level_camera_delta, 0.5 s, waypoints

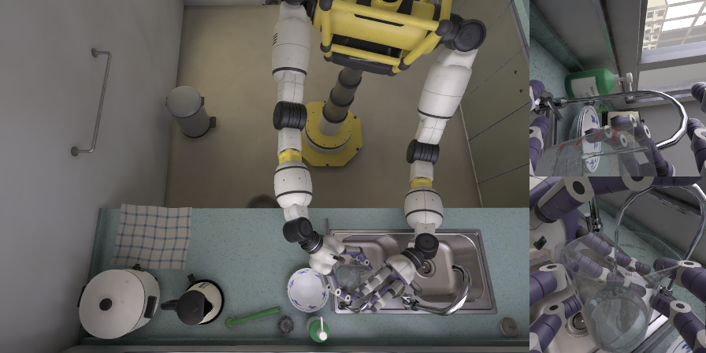R 351 1269 -48, 71 46 -53, -58 -5 -82, 104, tips 30 -66 235, 29 63 234, -29 61 234, -29 -64 234. L 373 1238 -125, -80 2 -60, -12 -99 12, 202, tips 29 117 235, 29 -117 235, -29 -117 234, -29 117 235. Camera 1389, -1 96 29, 100 1 0

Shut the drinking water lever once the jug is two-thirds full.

R500499500500500500485t500523496i500463493m500463492r500536494 L500500500t500500500i500500500m500500500r500500500
